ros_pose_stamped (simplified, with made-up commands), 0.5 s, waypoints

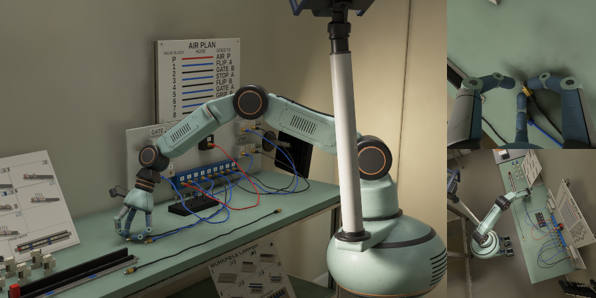R 525 446 14, 2 45 -89, -5 -89 -45, 23, tips 0 -20 133, 17 10 133, -17 10 133. Base. Camera -790 1548 659, 63 -74 -21, -76 -65 1
pose: {position: {x: 0.5251, y: 0.4459, z: 0.0138}, orientation: {x: -0.973, y: 0.024, z: -0.002, w: 0.232}}
gripper: {position: 0.0234}
thumb: {thumb_x: 0.0000, thumb_y: -0.0200, thumb_z: 0.1330}
index: {index_x: 0.0171, index_y: 0.0096, index_z: 0.1330}
middle: {middle_x: -0.0167, middle_y: 0.0101, middle_z: 0.1328}
base: {forward: 0.0000, left: 0.0000, turn_left: 0.000}

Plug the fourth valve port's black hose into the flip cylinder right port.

pose: {position: {x: 0.5344, y: 0.4295, z: 0.0153}, orientation: {x: -0.961, y: 0.023, z: -0.004, w: 0.275}}
gripper: {position: 0.0233}
thumb: {thumb_x: 0.0000, thumb_y: -0.0199, thumb_z: 0.1329}
index: {index_x: 0.0170, index_y: 0.0095, index_z: 0.1331}
middle: {middle_x: -0.0173, middle_y: 0.0092, middle_z: 0.1329}
